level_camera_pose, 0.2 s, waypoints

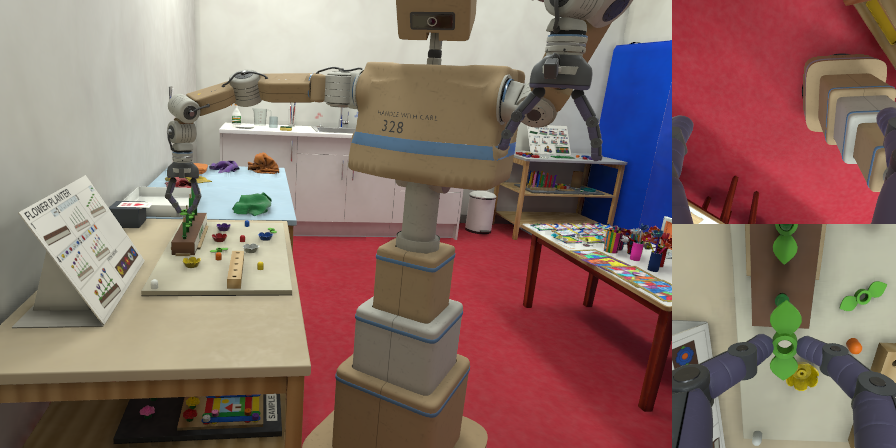R -448 403 1514, 0 100 -1, 99 0 15, 15, tips 0 -15 146, 0 16 147. L 364 87 855, 0 100 0, -85 0 53, 126, tips 0 75 146, 0 -74 147. Base. Camera 562, 1 27 96, 100 -5 0
R388601629500600499599500515015t500500500i500500500 L591522464500600500415500553126t500500500i500500500 B500500500

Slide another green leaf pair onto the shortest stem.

R387602631500600500599500513000t500506498i500492497
